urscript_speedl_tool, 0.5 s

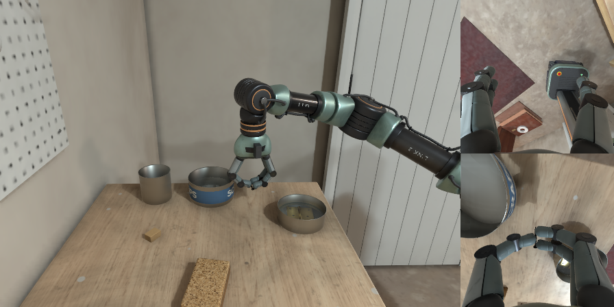R 54 394 708, 1 100 4, 97 -2 23, 0, tips 0 -11 129, 12 5 130, -12 6 130. L 759 450 -57, 0 100 0, -72 0 70, 126, tips 0 75 145, 12 -74 147, -12 -74 147. Camera 446, 0 39 92, 100 0 0

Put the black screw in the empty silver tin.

speedl(in_tool([0.064, -0.145, -0.105, 0.51, 0.37, -0.91]), a=5) # right
rq_move(254) # right
set_thumb([0.000, 0.000, 0.000]) # right
set_index([0.000, 0.000, 0.000]) # right
set_middle([0.000, 0.000, 0.000]) # right
speedl(in_tool([0.000, -0.001, 0.000, 0.00, 0.00, 0.00]), a=5) # left
rq_move(0) # left
set_thumb([0.000, 0.000, 0.000]) # left
set_index([0.000, 0.000, 0.000]) # left
set_middle([0.000, 0.000, 0.000]) # left
